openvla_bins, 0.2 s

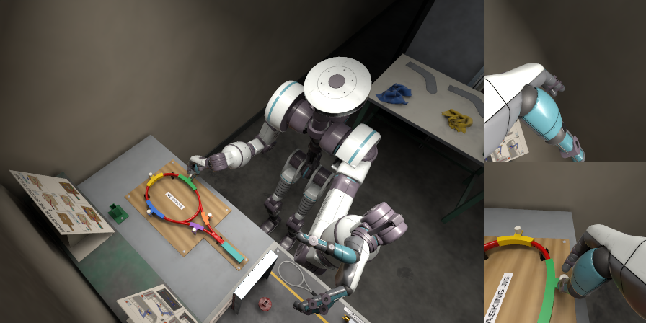R -291 71 1763, -43 68 60, -51 -73 46, 6, tips 19 39 154, 24 77 155, 9 54 93. L 136 241 680, -98 -9 -19, 4 -96 28, 119, tips 21 14 152, 30 -130 154, 6 -130 154. Base. Camera 1596, 5 -56 -83

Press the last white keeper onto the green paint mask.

128 128 127 128 128 128 55 128 121 127 127 132 128 128 128 128 128 128 128 128 128 128 255 128 128 128 128 128 128 128 128 128 128 128 128
